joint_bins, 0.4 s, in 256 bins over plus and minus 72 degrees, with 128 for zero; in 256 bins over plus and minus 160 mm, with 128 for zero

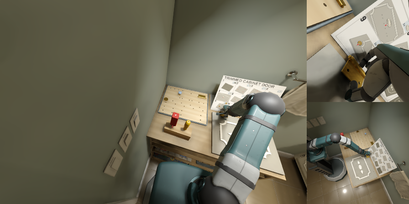R joints 20 59 90 -9 -22, 667 -225 27, 0 -24 -97, 100 -5 1, 23, tips 17 20 107, 17 72 108, 6 44 63. Torso joints 691. Base. Camera 13 194 837, 60 18 -78, 28 -96 0

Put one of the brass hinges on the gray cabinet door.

128 129 128 128 128 23 128 128 128 128 128 128 128 128 128 128 128 128 128
